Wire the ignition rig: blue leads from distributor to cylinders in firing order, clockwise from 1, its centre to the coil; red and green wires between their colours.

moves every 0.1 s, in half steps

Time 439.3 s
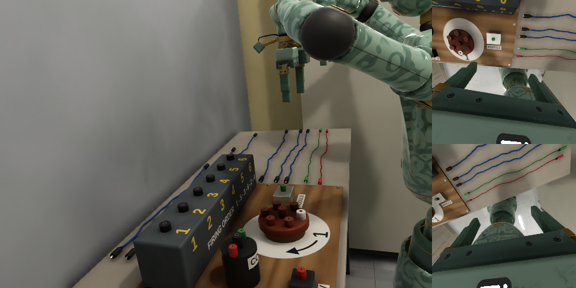C516 R595524546500600501550499587110e650484593 L550537473500600500549500587110e553497403

L500500500500500500460
L505510503500500500460
L511526509500500500460
R503498499 L513546520500500500460
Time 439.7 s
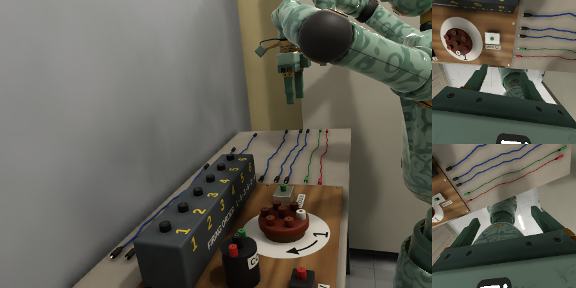C516 R595524546500600501550499587110e649484593 L551541475500600500549500587053e552498404

L515564529500500500462
L512580536
L510590544
L502592549
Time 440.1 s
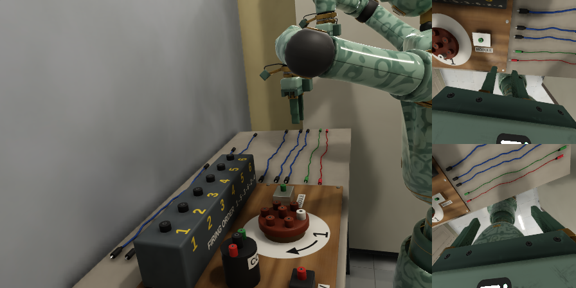C516 R595524546500600501550499587110e650484593 L553559484500600499549501587030e546505411

L494592551
L485590552
L476586556
L466582557
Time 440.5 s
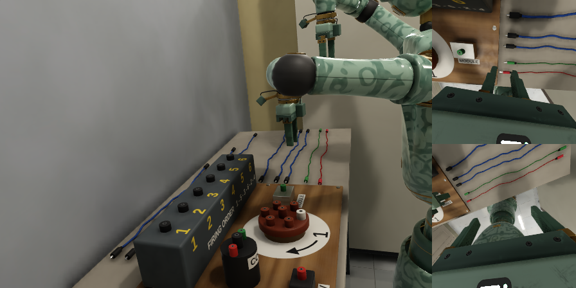C516 R595524546500600501550499587110e650484593 L549579496501600499549501587030e541516424

L458576558
L448570559
L440564556
L441552550503500502500
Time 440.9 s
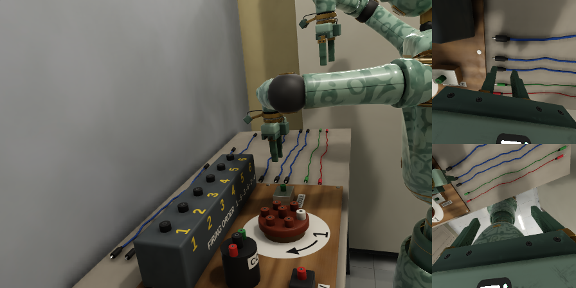C516 R595524546500600501550499587110e650484593 L539593507501600498549501587030e539527436

L447538542
L459524531
L471514519
L482506510
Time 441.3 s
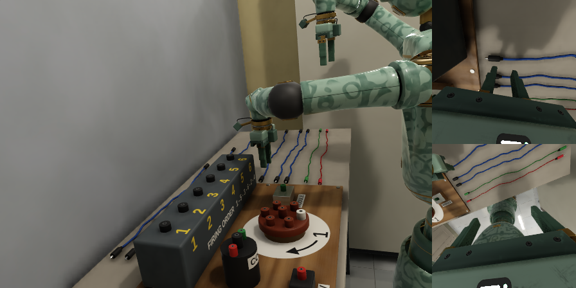C516 R595524546500600501550499587110e650484593 L530600514500600499549500587030e540533443

hold
hold
L500498500
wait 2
R499500497
R497502493496500500500
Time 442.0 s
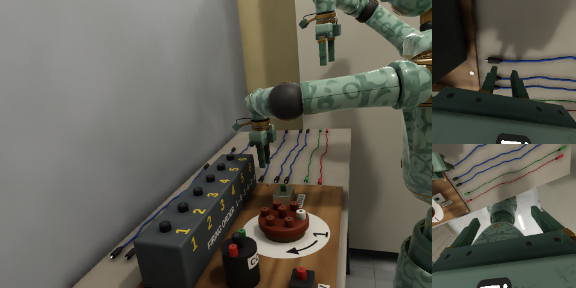C516 R595524546500600500550499587110e649484593 L529600514500600500549500587030e540533444

R496504488492500502500
R494506484487502501500e500506504
R491506477482504502500e500506504
R488506471477504502500e496514509
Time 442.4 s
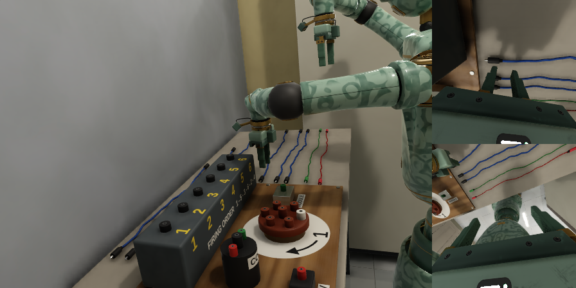C516 R593526542499600491551508586110e649485594 L529600514500600500549500587030e540533444

R485508464473504502500e493518510
R482506458467508503500e494522513
R481500452463512502500e493526515
R479494448457514501500e493528515
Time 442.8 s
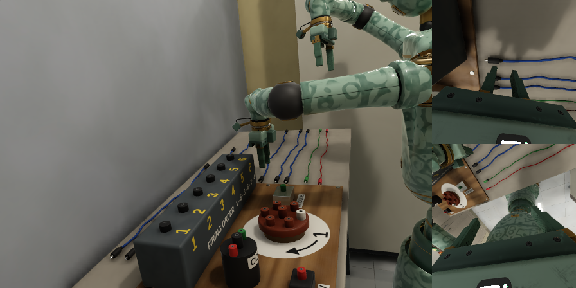C516 R590527535497596471554526580110e647490597 L529600514500600500549500587030e540533444

R474488445451518499500e495530516
R468480443446522496500e493530515
R463470443441528493500e494536517
R457458448435534489500e495540518 Le500508500
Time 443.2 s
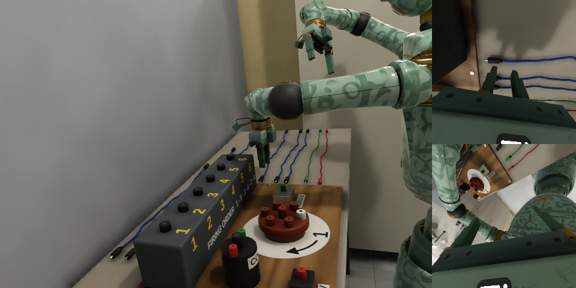C516 R582523521491575434568553551110e645497600 L529600514500600500549500587030e540533444

R448448459432538487500e497544519
R438440474428542482500e495548518
R429434492424548475500e499548521
R419434515421552468500e499546516
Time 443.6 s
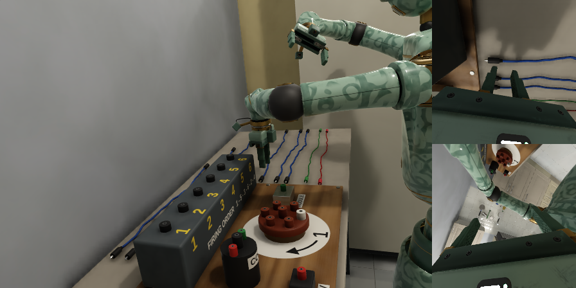C516 R569511515474535410584554496110e644506603 L529600514500600500549500587030e540534444

R409442541418554464500e502546516
R402454567417558459500
R395472592418560457500
R396494614419562455500
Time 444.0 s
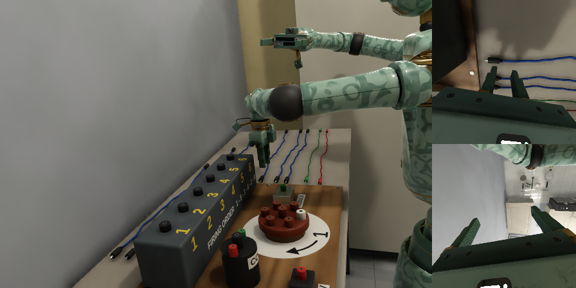C516 R547501528440495420580507440110e645516606 L529600514500600500549500587030e540534444

R401518627425564454500
R414540633433566457500
R428556634443566459500e501526503
R443564630456564462500e496522500
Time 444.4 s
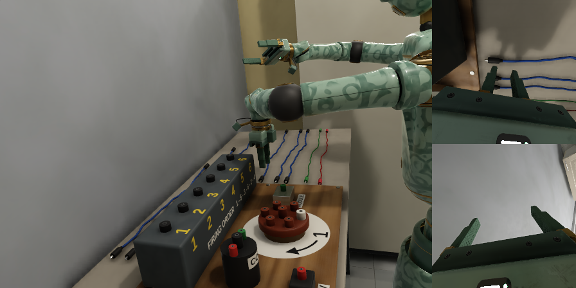C516 R528508557408490463537450422110e645523608 L529600514500600500549500587030e540534444

R457570622466564464500e492516497
R473572611475562465500e483514494
R490570601484558466500e485508493
R505568591489556465500e484502492
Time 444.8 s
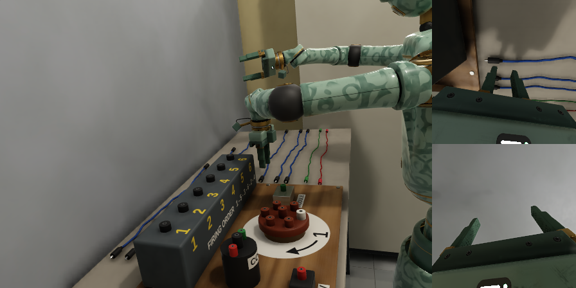C516 R521524581401513507486431429110e643526607 L529600514500600500549500587030e540534444

R519562581495552463500e482500491
R528560571499548464500e480500490
R536556562502544463500e479498489
R545550553503540462500e485498490
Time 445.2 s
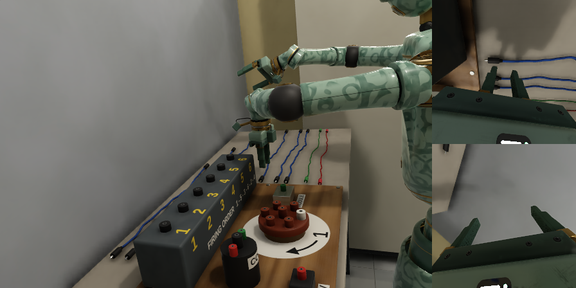C516 R526538598417538541444439443110e639527605 L529600514500600500549500587030e540534444

R549542546505536463500e483498489
R552534538507532464500e485498490
R550528533507528467500e487498491
R549520527509524468500e485498490
